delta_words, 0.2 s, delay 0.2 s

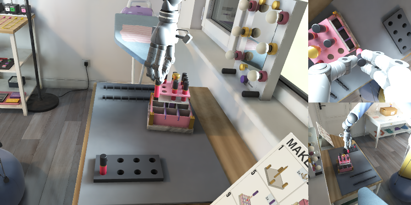R 56 342 783, -2 100 -6, -56 -6 -83, 6, tips 0 -15 176, 15 13 178, -15 14 178. Base. Camera 1337, 5 50 87, 99 -11 0

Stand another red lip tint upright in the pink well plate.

R right 31 up 11 away 80 cw 2 close 6t500508497i500495498m500492497
